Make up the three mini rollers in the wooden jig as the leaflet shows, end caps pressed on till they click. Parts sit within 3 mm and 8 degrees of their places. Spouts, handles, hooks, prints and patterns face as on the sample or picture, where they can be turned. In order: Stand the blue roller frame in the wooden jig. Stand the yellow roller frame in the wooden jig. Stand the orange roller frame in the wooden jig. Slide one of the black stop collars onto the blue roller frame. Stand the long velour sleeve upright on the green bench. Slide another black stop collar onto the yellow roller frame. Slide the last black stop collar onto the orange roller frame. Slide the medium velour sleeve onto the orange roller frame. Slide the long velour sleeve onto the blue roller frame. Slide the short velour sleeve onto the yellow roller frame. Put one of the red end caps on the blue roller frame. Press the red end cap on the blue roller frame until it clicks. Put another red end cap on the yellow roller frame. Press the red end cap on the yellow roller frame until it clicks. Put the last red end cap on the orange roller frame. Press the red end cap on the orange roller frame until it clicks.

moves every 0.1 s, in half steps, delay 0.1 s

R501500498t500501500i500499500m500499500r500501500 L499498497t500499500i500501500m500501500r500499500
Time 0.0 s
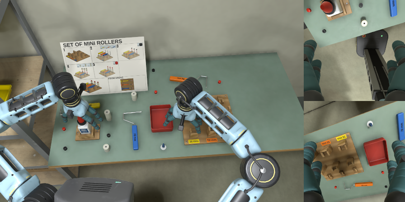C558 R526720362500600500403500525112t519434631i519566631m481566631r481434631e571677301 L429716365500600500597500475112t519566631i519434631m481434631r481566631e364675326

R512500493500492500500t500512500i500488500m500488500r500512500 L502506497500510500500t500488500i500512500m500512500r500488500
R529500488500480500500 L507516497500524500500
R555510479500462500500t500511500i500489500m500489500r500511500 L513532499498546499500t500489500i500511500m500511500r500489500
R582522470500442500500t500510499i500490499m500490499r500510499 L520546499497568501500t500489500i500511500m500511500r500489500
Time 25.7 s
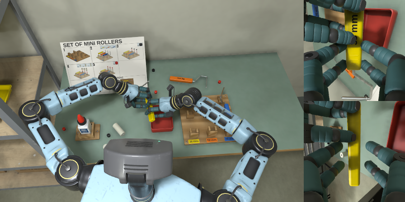C558 R495747392428568515569571511034t519475631i519525631m481525631r481475631e591713332 L490746405572570497431571489019t519516629i519482630m481482630r481517630e390700359

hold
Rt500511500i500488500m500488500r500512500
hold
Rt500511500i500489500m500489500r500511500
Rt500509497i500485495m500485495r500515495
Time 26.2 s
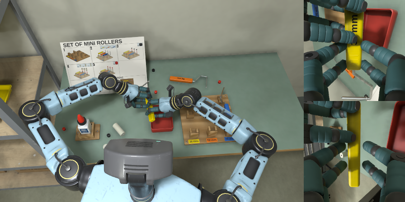C558 R495747392428568515569571511016t519484631i519516632m481516631r481484631e591713331 L490747405572570498431571489019t519517629i519482630m481482630r481517630e390700359

Rt500521488i500467480m500468480r500533480
Rt500531479i500455463m500455464r500545464
Rt500528482i500458467m500459468r500541468
Rt500530481i500456464m500457465r500544464
Rt500532479i500454459m500455460r500545460
Ri500454458m500454459r500546459
Rt500532478
hold
Lt500475487i500540473m500540473r500461474
L499498497t500491497i500516494m500516494r500485494
Lt500501500i500499500m500499500r500501500
Lt500503500i500497500m500497500r500503500
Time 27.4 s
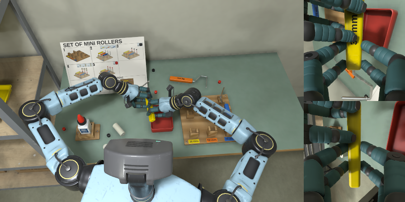C558 R495747392428568514570571511011t519486629i519514630m481514630r481486630e590713332 L490746405572570498431571489021t519517630i519480631m481480631r481518630e390700359

L499498497t500505500i500496500m500496500r500505500
Lt500511501i500491500m500491500r500512500
Li500490500m500490500
Li500493500m500493500r500508500
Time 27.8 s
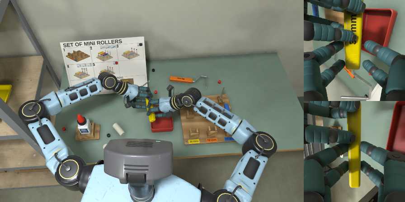C558 R495747392428568514569571511011t519486629i519514630m481514630r481486630e591713331 L490746405572570497431571489038t519527630i519473631m481473631r481527631e390700359

Li500497500m500497500
hold
L498496499
L487484498
L467468500
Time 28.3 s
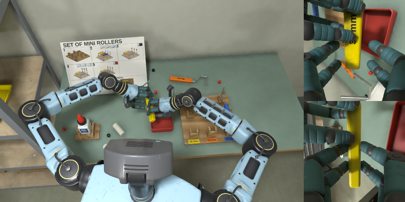C558 R495747392428568515569571511011t519486629i519514630m481514630r481486630e591713331 L489745405572570497431571489044t519529631i519470631m481470631r481530631e390700359

L437458497500500507500
R502498497 L410458495501500517500
R517502497501502491500t500531479r500546458 L390476492501502532500
R538508497502502482500 L382498489501502542500
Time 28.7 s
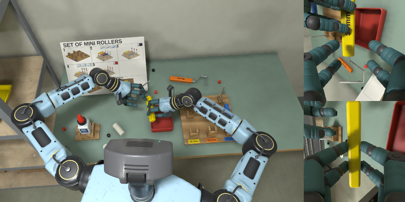C558 R496747392429569515570570511011t519486629i519514630m481514630r481486630e591713331 L477740404567575498426566489044t519529631i519470631m481470631r481530631e384698354

R570518496504504469500 L398514490501500542500
R594524495504506457500 L423516492501500534500
R616530495506506447500 L454512493499500523500e498492496
R627532493506506440500 Le502492501
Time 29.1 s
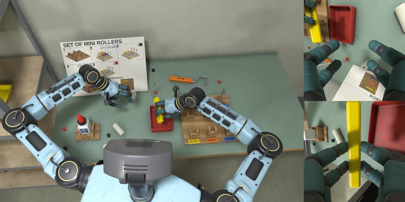C558 R512752392448583519585551511011t519486629i519514630m481514630r481486630e595708329 L462743403550586498414550489044t519529631i519470631m481470631r481530631e381697350

R633534495506506437500
R633534495506508437500
R626534495506508440500
R614530494506506444500
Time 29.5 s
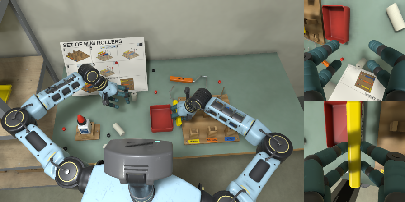C558 R531757391476594523597523508011t519486629i519514630m481514630r481486630e599702325 L461743403549587498413548489044t519529631i519470631m481470631r481530631e381696350

R593524494505504453500
R570516496503504466500
R543510497502504479500
hold
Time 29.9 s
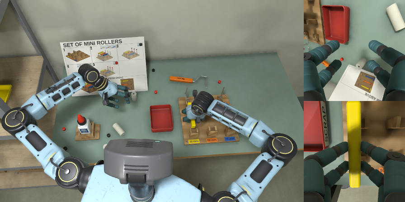C558 R544761391497597525600502506011t519486629i519514630m481514630r481486630e600700324 L461743403549587498413548489044t519529631i519470631m481470631r481530631e381696350

R507502497501500496500
hold
hold
Rt500531480i500454457m500454458
R499508497
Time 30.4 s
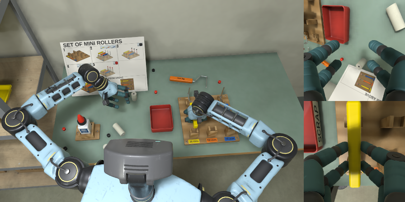C558 R545761391498597525600500506011t519486629i519514630m481514630r481486630e600700324 L461743403549587498413548489044t519529631i519470631m481470631r481530631e381696350

R499528494499500497500
R499544494
R499554494499502497500
R501550496
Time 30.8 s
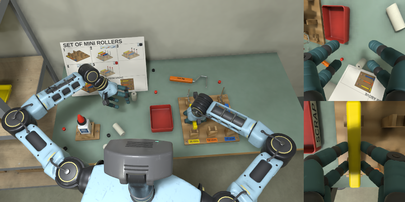C558 R545766391500597525600499506011t519486629i519514630m481514630r481486630e600702324 L461743403549587498413548489044t519529631i519470631m481470631r481530631e381696350

R501540496
R499526497
R499514497e494500506
hold
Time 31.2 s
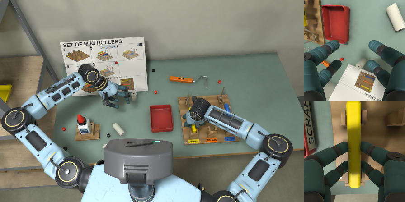C558 R544772390500597525600498505011t519486629i519514630m481514630r481486630e599704325 L461743403549587498413548489044t519529631i519470631m481470631r481530631e381696350

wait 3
Rt500524487i500461471m500461472r500539472
Rt500509496i500484493m500485493r500515493
Rt500499500i500501500m500501500r500499500
Rt500497500i500503500m500503500r500497500
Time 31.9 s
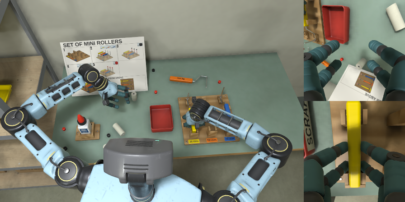C558 R544773390500597525600498505013t519485629i519514631m481515630r481485630e599704325 L461743403549587498413548489044t519529631i519470631m481470631r481530631e381695350

Rt500496500i500505500m500505500r500495500
Rt500491501i500509500m500509500r500491500
Rt500491501i500509500r500491500
Rt500495501i500506500r500494500
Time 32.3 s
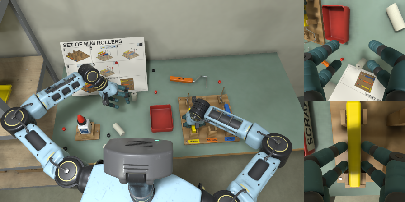C558 R544773390500597525600498505029t519477630i519523631m481523631r481477631e599704325 L461743403549587498413548489044t519529631i519470631m481470631r481530631e381695350

Rt500498501
R501498498
R501494498
R501480498
R498460496
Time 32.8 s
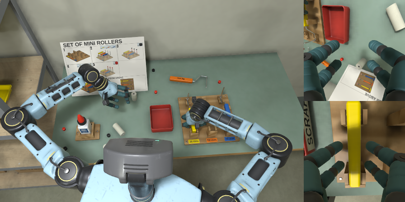C558 R544772390500597525600498505034t519475631i519525631m481525631r481475631e599703325 L461743403549587498413548489044t519529631i519470631m481470631r481530631e381695350

R481436492496500499500
R463418487489500498500
R440416482482500498500
R428422479478500497500
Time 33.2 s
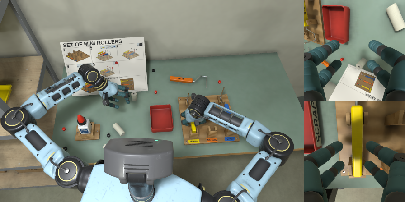C558 R541762389501598522600498505034t519475631i519525631m481525631r481475631e597699328 L462743403549587498413548489044t519529631i519470631m481470631r481530631e381695350

R431440481479500496500
R446456484483500496500
R469474489489500498500
hold
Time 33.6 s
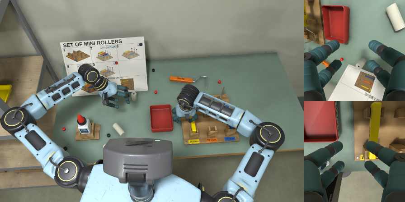C558 R530753387503599511600497506034t519475631i519525631m481525631r481475631e589695334 L461743403549587498413548489044t519529631i519470631m481470631r481530631e381695350

hold
hold
hold
hold
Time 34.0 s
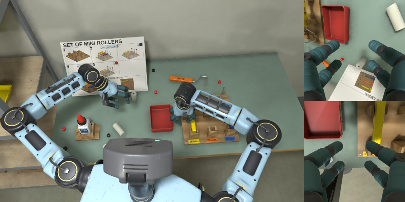C558 R529752386503599510600497506034t519475631i519525631m481525631r481475631e589695334 L461743403549587498413548489044t519529631i519470631m481470631r481530631e381695350

B502498500
B506492500
B513484500
B521475500
R509502501 B528467500
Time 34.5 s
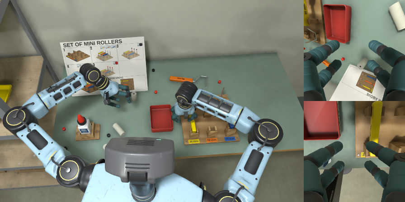C558 R536751389503599510600496506034t519475631i519525631m481525631r481475631e596695337 L468743406549587498413549489044t519529631i519470631m481470631r481530631e388695354

B533460501
B538455501
B541451501
B543449500
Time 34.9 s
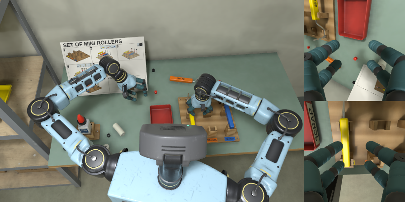C558 R555752399503599510600497506034t519475631i519525631m481525631r481475631e618695348 L487743416549587498413548489044t519529631i519470631m481470631r481530631e410695364

B543448500
B543449501
B541451501
B538454501
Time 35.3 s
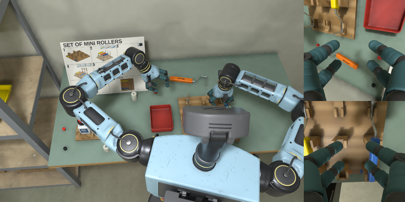C558 R584752413503599510600497506034t519475631i519525631m481525631r481475631e643695361 L515743430549587498413548489044t519529631i519470631m481470631r481530631e435695376

B534459500
B529465500
B522473500
B515481500
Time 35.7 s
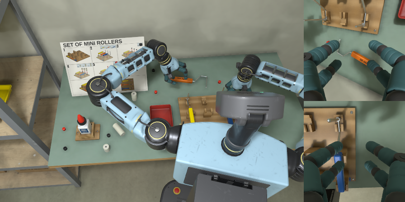C558 R600752421502600510600497506034t519475631i519525631m481525631r481475631e661695370 L532743438548587498413548489044t519529631i519470631m481470631r481530631e452695384

B508490500
hold
hold
hold
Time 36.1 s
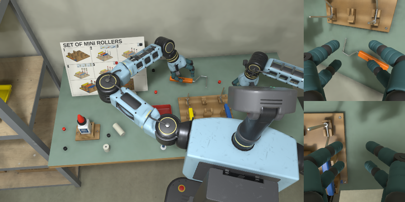C558 R604752423503599510600497506034t519475631i519525631m481525631r481475631e664695371 L536743440549587498413548489044t519529631i519470631m481470631r481530631e455695386

hold
hold
R504500498
hold
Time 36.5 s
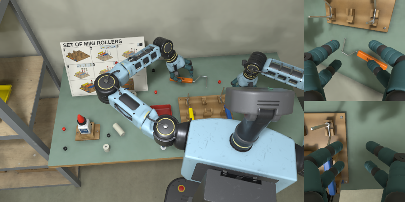C558 R604752423503599510600497506034t519475631i519525631m481525631r481475631e663695371 L536743440549587498413548489044t519529631i519470631m481470631r481530631e455695386

hold
hold
hold
hold
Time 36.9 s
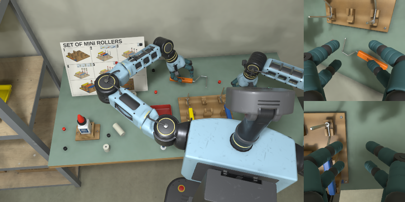C558 R604752423503599510600497506034t519475631i519525631m481525631r481475631e663695371 L536743440549587498413548489044t519529631i519470631m481470631r481530631e455695386

L508500510496490507500
L513502523489478512500
L519516537483460522500
L523532544479446532500
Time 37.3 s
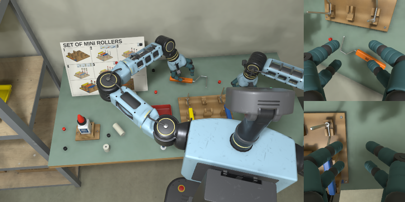C558 R604752423503599510600497506034t519475631i519525631m481525631r481475631e663695371 L537744443544590498412543478044t519529631i519470631m481470631r481530631e459694390

L527552547477432538500
L525566545481426540500
L525578543482420541500e586490559
L523584542487418542500
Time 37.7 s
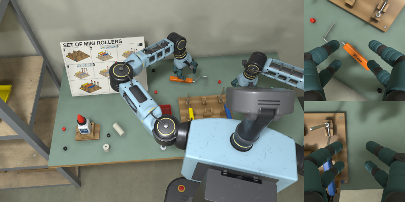C558 R604752423503599510600497506034t519475631i519525631m481525631r481475631e663695371 L541756452522598499425516436044t519529631i519470631m481470631r481530631e471693400

L523584544492416541500
L523582544497418541500
L524572547502420540500
L524562547507426536500
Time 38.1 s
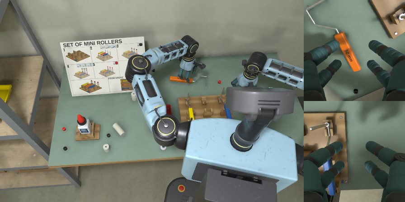C558 R604752423503599510600497506034t519475631i519525631m481525631r481475631e663695371 L544767459501600500454501411044t519529631i519470631m481470631r481530631e488694408

L523544542509440530500
L520530532507456522500
L511514519
L504506508504488505500
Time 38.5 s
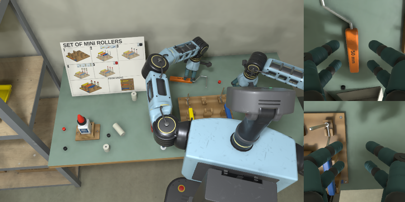C558 R604752423503599510600497506034t519475631i519525631m481525631r481475631e664695371 L547773465487599502481499402044t519529631i519470631m481470631r481530631e502697411

L502500501
hold
hold
hold
hold
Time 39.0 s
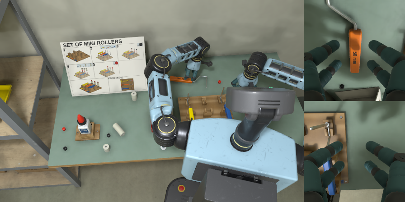C558 R604752423503599510600497506034t519475631i519525631m481525631r481475631e664695371 L547774465486599502482500402044t519529631i519470631m481470631r481530631e502697411

hold
L497500498
hold
hold
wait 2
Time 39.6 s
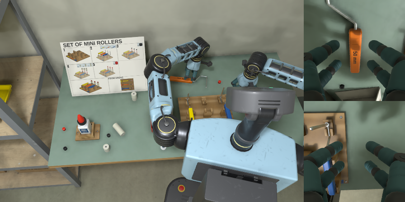C558 R604752423503599510600497506034t519475631i519525631m481525631r481475631e664695371 L547774465486599502482500402044t519529631i519470631m481470631r481530631e502698411

L499514494
L499532494e511514502
L499548494e515518503
L498554496
L499546497
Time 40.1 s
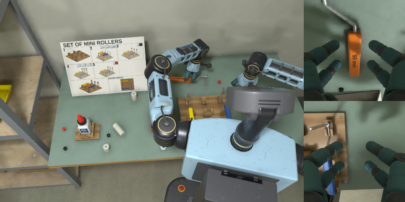C558 R604752423503599510600497506034t519475631i519525631m481525631r481475631e664695371 L546779465486599502483500402044t519529631i519470631m481470631r481530631e504700411

L499534497
L499520497
hold
hold
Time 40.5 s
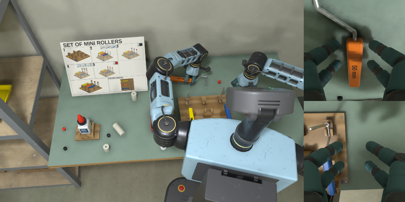C558 R604752423503599510600497506034t519475631i519525631m481525631r481475631e664695371 L546785465486599502482500402044t519529631i519470631m481470631r481530631e505702412

hold
hold
Lt500489500i500511500m500511500r500489500
hold
Lt500489500i500512500m500512500r500489500
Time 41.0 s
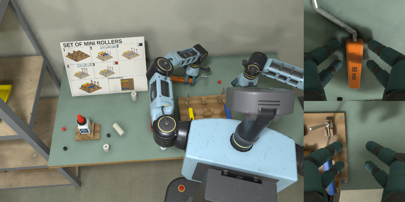C558 R604752423503599510600497506034t519475631i519525631m481525631r481475631e664695371 L546785465486599502482500402030t519522631i519476631m481476631r481524631e505702412

Lt500497499i500505499m500505499r500495499
Lt500485494i500524490m500524490r500477491
Lt500472485i500541474m500541474r500460475
Lt500465477i500549460m500548460r500452461
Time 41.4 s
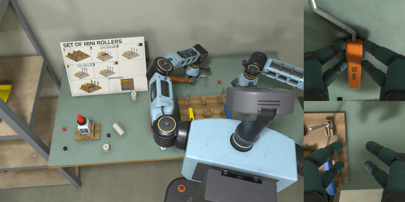C558 R604752423503599510600497506034t519475631i519525631m481525631r481475631e664695371 L546785465486599502482500402019t519517629i519482630m481482630r481518630e504702412

Lt500466478i500548461m500547461
R492494497503502507500 L499486497t499467479r500454462
R481488497507508514500 L501464498500498500500t499468480
R461476493513514530500 L506446516498484492500
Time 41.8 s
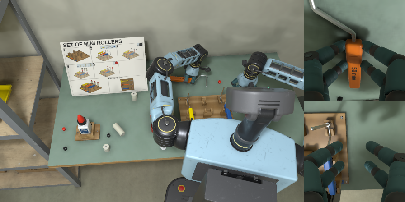C558 R603751423500599511600500505034t519475631i519525631m481525631r481475631e664695371 L546783465486599502483500402019t518516629i519482630m481482630r481517629e504701412

R442466490520522547500 L516438544494462479500
R424456488523528563500 L527432554489442466500
R413450490525532574500 L534422539482428459500
R410448491523532578500 L537408510475420457500
